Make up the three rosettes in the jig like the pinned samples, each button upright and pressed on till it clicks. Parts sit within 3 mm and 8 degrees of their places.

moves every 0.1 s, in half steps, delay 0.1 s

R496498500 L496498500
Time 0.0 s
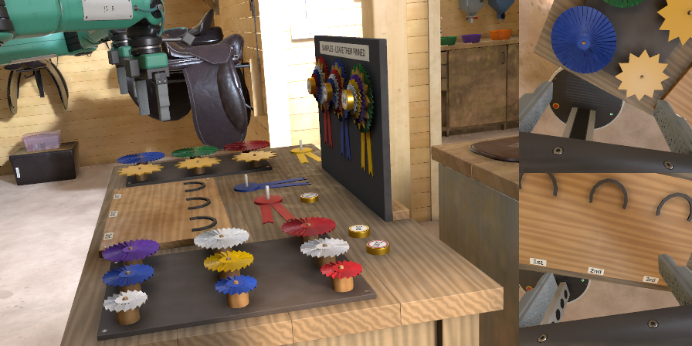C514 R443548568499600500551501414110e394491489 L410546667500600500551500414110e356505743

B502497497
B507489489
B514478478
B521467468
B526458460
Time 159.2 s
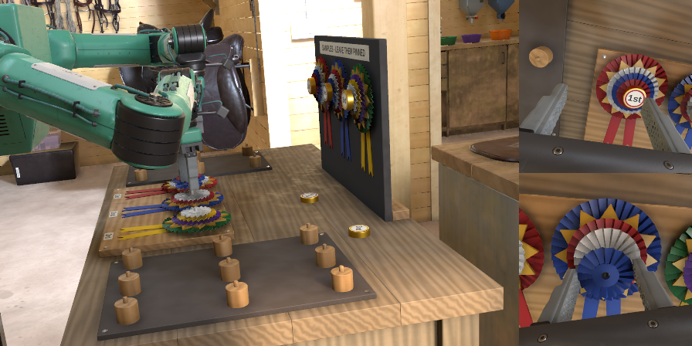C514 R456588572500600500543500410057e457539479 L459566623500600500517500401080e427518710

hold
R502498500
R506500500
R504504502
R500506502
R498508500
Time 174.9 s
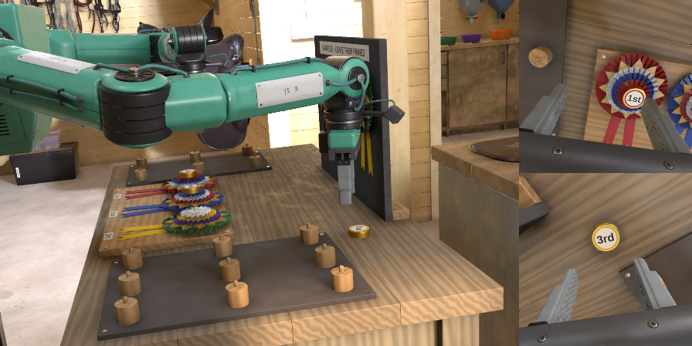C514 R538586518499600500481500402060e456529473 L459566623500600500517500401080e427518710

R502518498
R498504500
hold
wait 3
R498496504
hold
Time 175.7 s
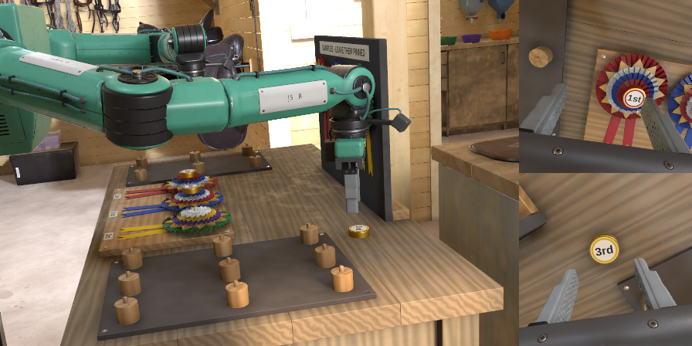C514 R539588517500600501482501402060e456530473 L459566623500600500517500401080e427518710

hold
R496498502
hold
hold
R502514498
R508532496
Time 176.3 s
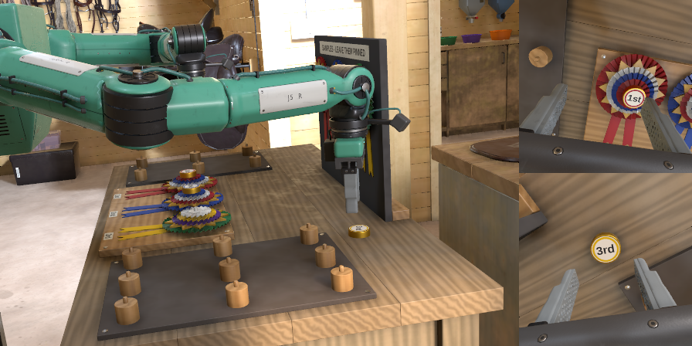C514 R539590517500600501482501402060e456530473 L459566623500600500517500401080e427518710

R508540498
R506542498498500500500
R502536500
R498526502
R496514500
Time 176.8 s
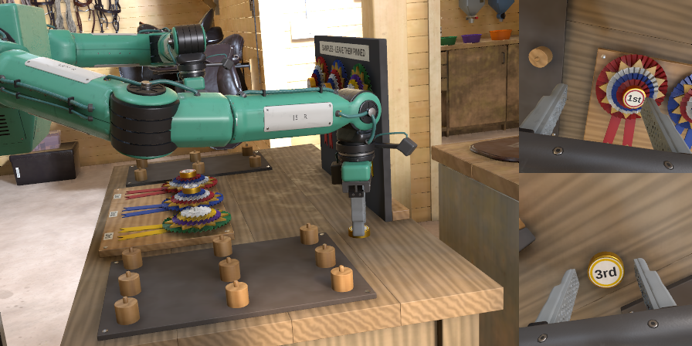C514 R541600517500600500482500402060e457535477 L459566623500600500517500401080e427518710

hold
hold
R498496502500500500460
R498496502500500500460
R498496502500500498460
R498498500500500498490
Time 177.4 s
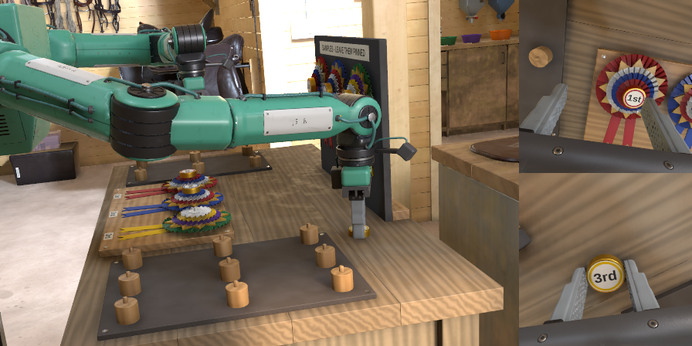C514 R541601517500600500482500402039e457535477 L459566623500600500517500401080e427518710

R496496500500500500490
R496492502500500500490
R498486502
R498480500
R498476500
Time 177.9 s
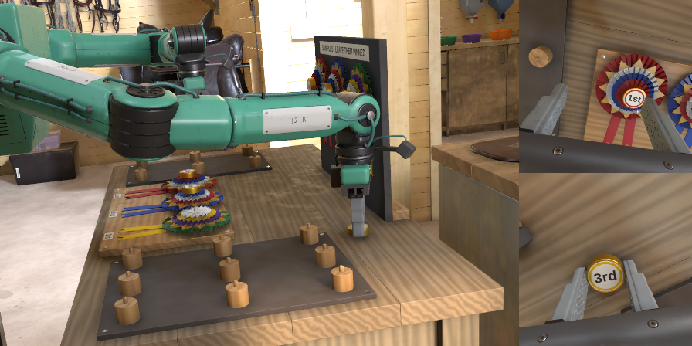C514 R541599517500600500482500402039e457534476 L459566623500600500517500401080e427518710

R496482502
hold
hold
hold
R498476502
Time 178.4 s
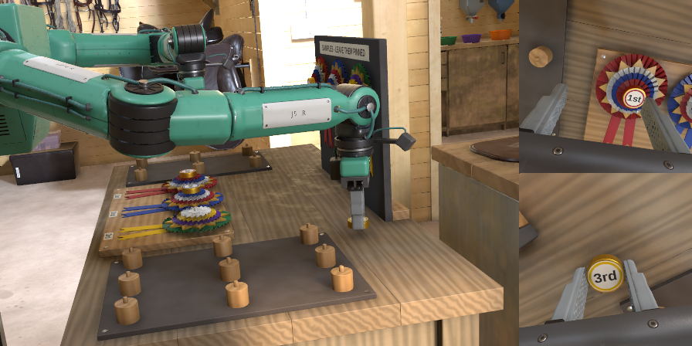C514 R541597517500600500482500402039e457534476 L459566623500600500517500401080e427518710

R496452502
R480438506500496500500e502470488
R460438509500492500500e492472474
R434456517500490500500
R412478523500488502500
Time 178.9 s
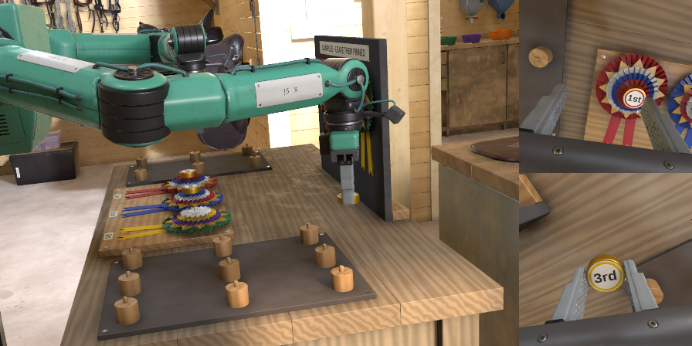C514 R533583519501600500488500401039e453528468 L459566623500600500517500401080e427518710

R404492527500488502500
R404496529500490502500
R402500529500490502500
R400500526502488502500
R400500526502488502500e472500472
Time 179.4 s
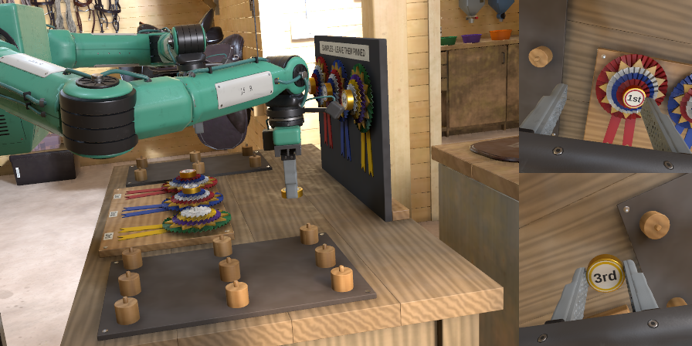C514 R506583526500600500499500400039e443529456 L459566623500600500517500401080e427518710

R402498529500488500500e476496476
R402500529500488500500e478500480
R402500529500488502500e482502484
R404500527500490502500e484502486
R408500527500490500500e488502490
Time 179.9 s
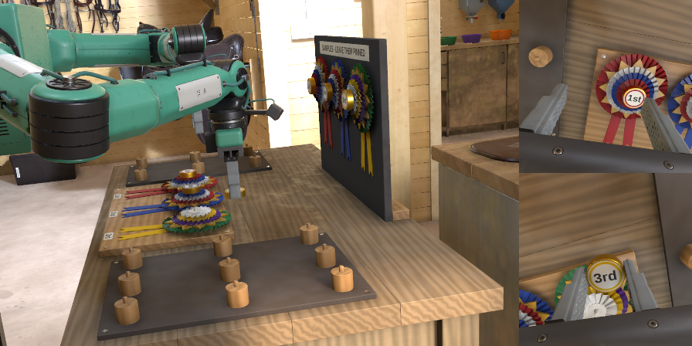C514 R479582533500600500509500400039e437529450 L459566623500600500517500401080e427518710

R418502523500490500500
R432506519500492502500
R456516513500496502500
R478522508
R490514504500498500500
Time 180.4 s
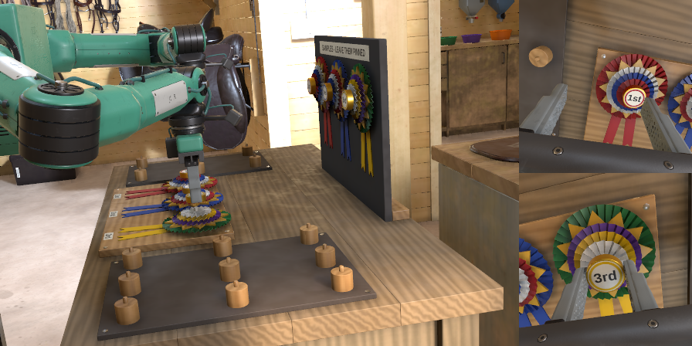C514 R464586537500600500515500401039e435531448 L459566623500600500517500401080e427518710

hold
hold
R498498502
hold
R500500500
R500502500500498500500
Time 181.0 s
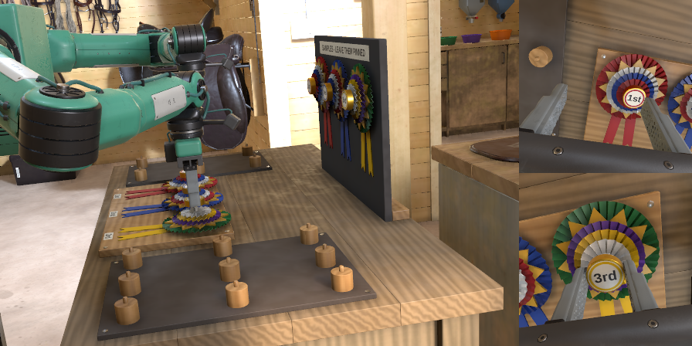C514 R464587537500600500516500401039e435531449 L459566623500600500517500401080e427518710

R498504500
R498506500
R498510502
R500512502
hold
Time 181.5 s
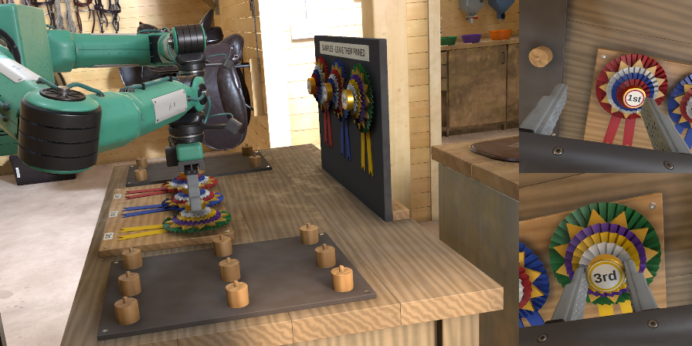C514 R464589537500600500517500401039e435532449 L459566623500600500517500401080e427518710

hold
hold
R498500502500500500510
R498496502
R498488500
R498480500
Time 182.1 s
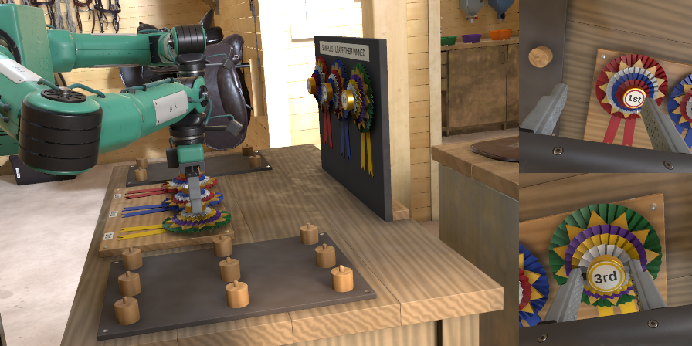C514 R464589537499600500517500401049e435532449 L459566623500600500517500401080e427518710

R498482502
R498488502
R498492500
R498496500
hold
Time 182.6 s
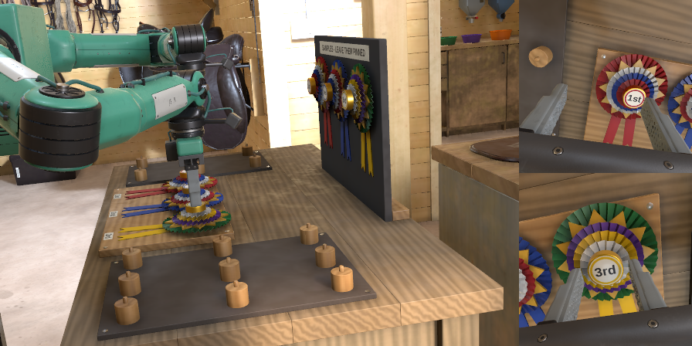C514 R464586537500600500517500401049e435531449 L459566623500600500517500401080e427518710

R496498502500500500467
hold
hold
hold
R498500500
R498506500
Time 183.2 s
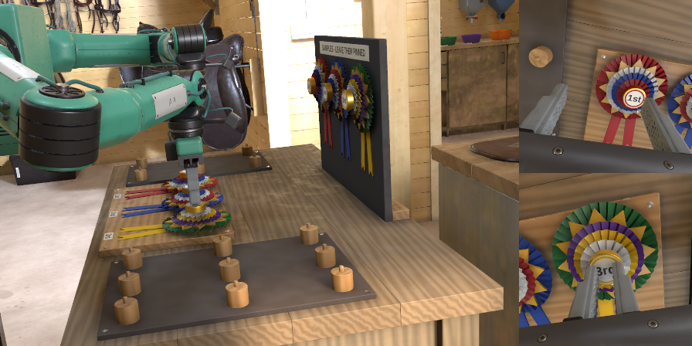C514 R464586537500600500517500401016e435531449 L459566623500600500517500401080e427518710

R498514500
R498520502
R498528502
R498536500500500500500
R498544500
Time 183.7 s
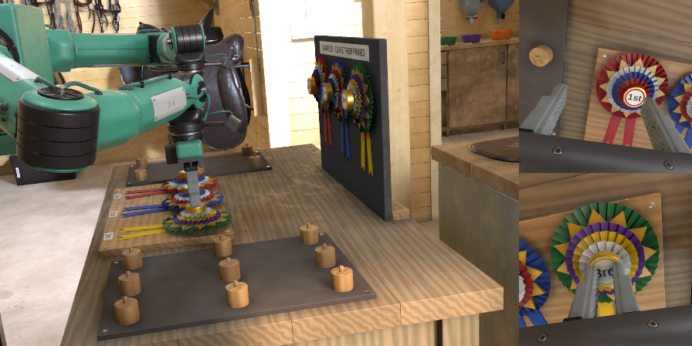C514 R464587537500600500517500401016e434531449 L458566623500600500517500401080e427518710

R498546500
R498544500
R498530500
R498514500
R498500500
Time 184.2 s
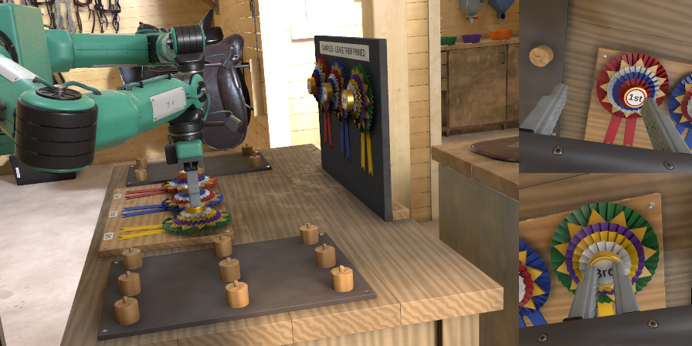C514 R464587537500600500517500401016e435532449 L459566623500600500517500401080e427518710

R498490500500500498530
R498486502
R496486502
hold
hold
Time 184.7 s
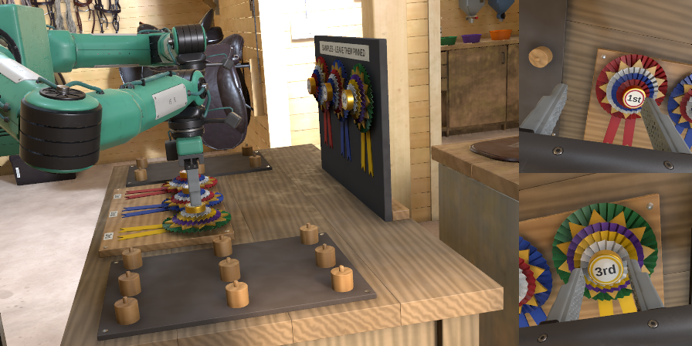C514 R464585537500600500517500401046e435531449 L459566623500600500517500401080e427518710

hold
hold
hold
R488470498500500500534
R476442494e496472490
R472432492
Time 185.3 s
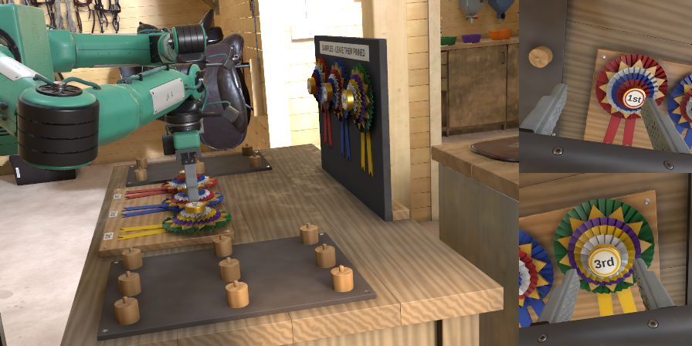C514 R462579536500600500517500401079e434528447 L459566623500600500517500401080e427518710

R472432492
R478442492
R484458494
R488478498
hold
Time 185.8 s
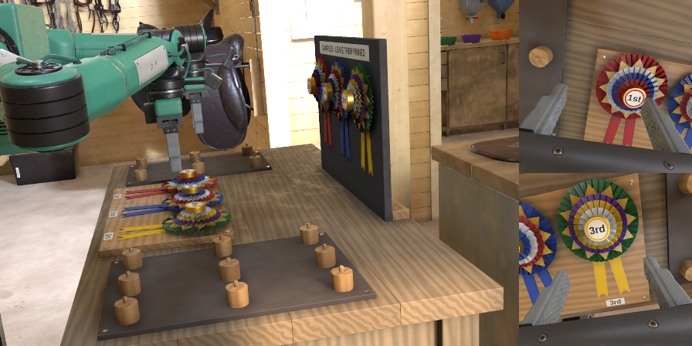C514 R457566534500600500517500401080e432523445 L459566623500600500517500401080e427518710

R498498502
hold
hold
hold
hold
